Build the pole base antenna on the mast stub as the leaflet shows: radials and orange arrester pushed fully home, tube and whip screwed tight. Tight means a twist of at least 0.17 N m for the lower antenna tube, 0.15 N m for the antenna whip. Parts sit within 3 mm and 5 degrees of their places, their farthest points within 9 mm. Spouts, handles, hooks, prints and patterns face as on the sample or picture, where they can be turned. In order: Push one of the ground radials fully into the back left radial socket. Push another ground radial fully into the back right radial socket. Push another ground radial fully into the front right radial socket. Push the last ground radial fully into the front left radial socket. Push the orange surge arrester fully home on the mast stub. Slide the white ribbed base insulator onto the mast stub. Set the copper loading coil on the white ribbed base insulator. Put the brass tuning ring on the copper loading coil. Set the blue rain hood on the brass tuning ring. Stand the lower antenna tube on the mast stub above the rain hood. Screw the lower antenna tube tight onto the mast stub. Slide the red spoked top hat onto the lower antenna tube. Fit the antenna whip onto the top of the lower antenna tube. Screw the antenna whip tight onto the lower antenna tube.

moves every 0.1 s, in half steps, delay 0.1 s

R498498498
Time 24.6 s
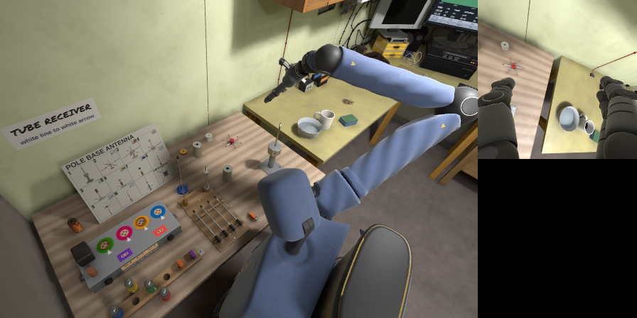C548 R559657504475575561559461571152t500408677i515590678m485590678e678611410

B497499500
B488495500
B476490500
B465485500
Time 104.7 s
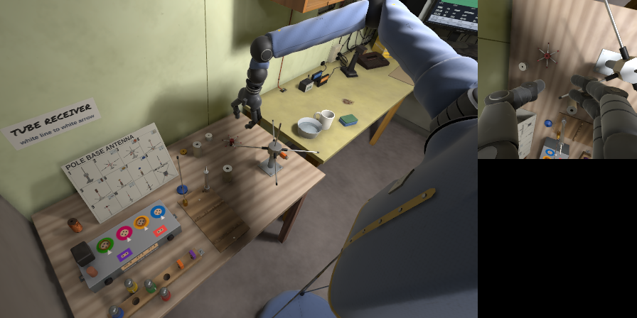C548 R518695487487598514583519448045t500465676i515533678m485533678e629572493

R418580549522420496500e426534493
R418580549524422494500e420534489
R420580549526424494500e416534485
R420578549526424492500e414536481
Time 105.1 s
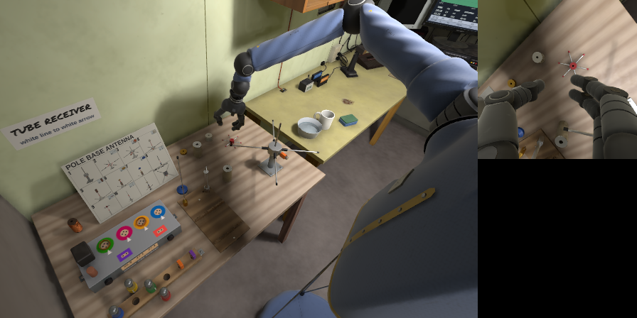C548 R500713499482596519598518506045t500465676i515533678m485533678e610578491

R426570543524430492500e436558485
R436564537522438492500e452572486
R452550532520452494500e458556486
R464536522516464496500
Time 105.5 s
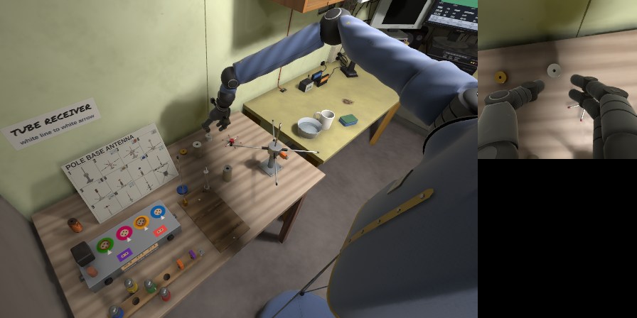C548 R483729509477594524582506557045t500465676i515533678m485533678e595588488

R480520510510480498500
hold
hold
R502498498500500502500
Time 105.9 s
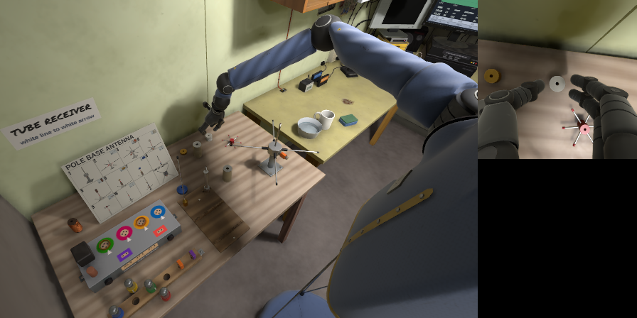C548 R477734513474593527571499571045t500465676i515533678m485533678e589591486

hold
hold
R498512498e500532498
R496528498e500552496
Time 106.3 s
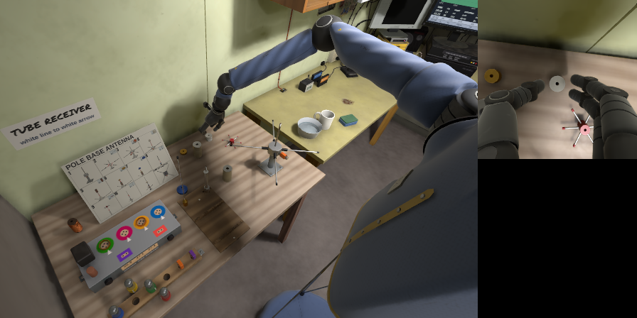C548 R477735513474593527571500571045t500465676i515533678m485533678e590591486

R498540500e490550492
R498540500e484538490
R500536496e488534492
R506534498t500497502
